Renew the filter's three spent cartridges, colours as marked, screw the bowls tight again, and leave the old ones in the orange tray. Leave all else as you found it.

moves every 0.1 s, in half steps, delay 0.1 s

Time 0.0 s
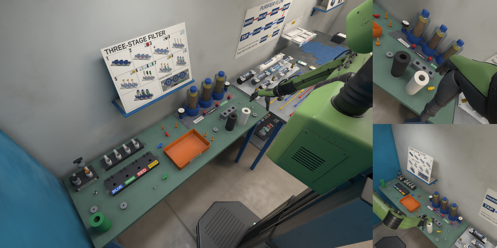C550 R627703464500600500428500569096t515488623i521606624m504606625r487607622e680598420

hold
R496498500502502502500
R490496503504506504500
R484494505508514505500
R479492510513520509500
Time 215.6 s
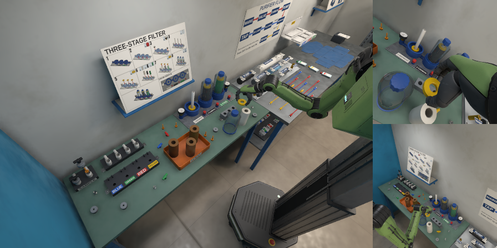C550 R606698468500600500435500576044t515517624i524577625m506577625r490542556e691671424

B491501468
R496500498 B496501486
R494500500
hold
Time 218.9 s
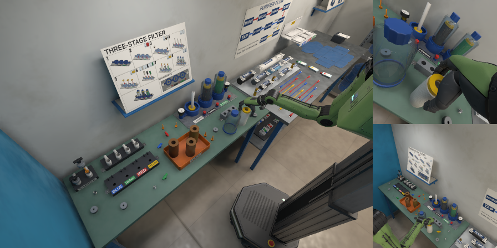C550 R613725469500600500431500572067t515505624i524588625m506588625r490540565e693673414

Rt500513500i500488500m500488500
Ri500488500m500488500
Rt500503500i500499500m500499500
Rt501513499i499497500m500497499r500500498
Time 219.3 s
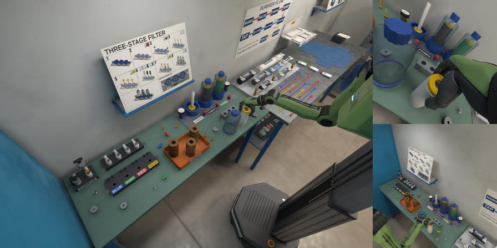C550 R613725469500600500431500572052t515512625i524579625m506580626r490540566e693673414

Rt501524496i499491499m500491498r500500497
Rt502528494i499487498m499487497r500500497
Ri499486498r500500497
Rt502528493i498483497m500483496r500500497
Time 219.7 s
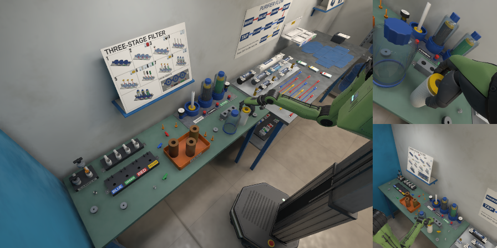C550 R613725469500600500431500572050t515516624i524580625m506581625r490540563e693673414

Rm500483496r500500497
Rr500500497
R500496500
R500478500500502500500t502529493m500485496r500501498
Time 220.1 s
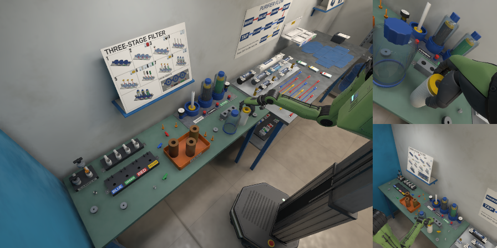C550 R613725469500600500431500572049t515515624i524579625m506580625r490540559e694673414

R500456500
R496430502500504500500
R490412505500506500500r500501498
R467408514
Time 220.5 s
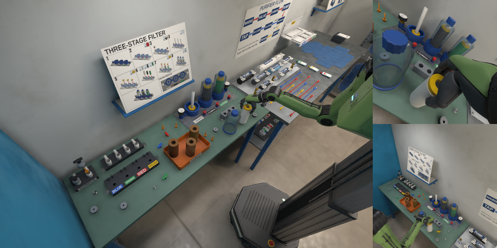C550 R612714469500600500432500574049t515515624i524579625m506580625r490541557e693672416

R442416524
R422426534500496498500r499501499
R415432538500494498500
R413434539500494500500
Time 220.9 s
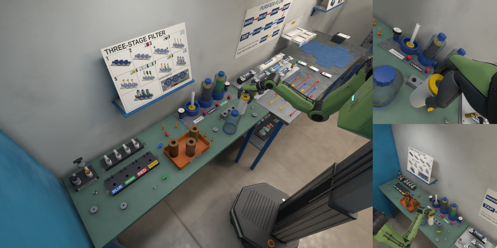C550 R600697475500600500432500573049t515515624i524579625m506580625r490543555e676669424

R415434538500494502500
R415434538500492500500
R415436538500492500500
R413436539500492502500
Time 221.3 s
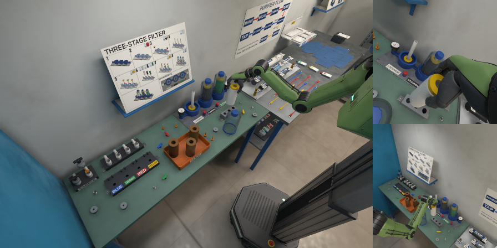C550 R582683483501600500429501570049t515515624i524579625m506580625r489543555e656660432

R417438538500492502500
R432446531
R452460524500496502500
R475478512
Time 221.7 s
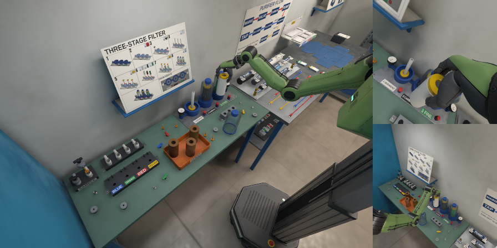C550 R566672490500600499426501567049t515515624i524579625m506580625r489543555e642647439

hold
hold
hold
B504500502
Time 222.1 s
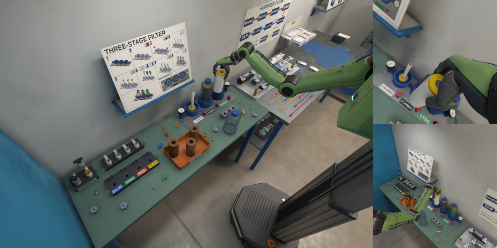C550 R564670491500600500425500566049t515515624i524579625m506580625r489543555e641646439

B516500507
B532500515
B546501522
R484510505500498498500 B552501527
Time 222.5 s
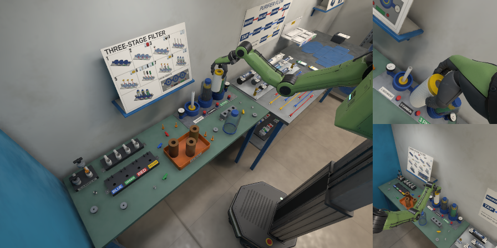C550 R555669492499600500424499564049t515515624i524579625m506580625r489543555e628647443

B551501525
B543501520
B529501514
R514490495 B512500505
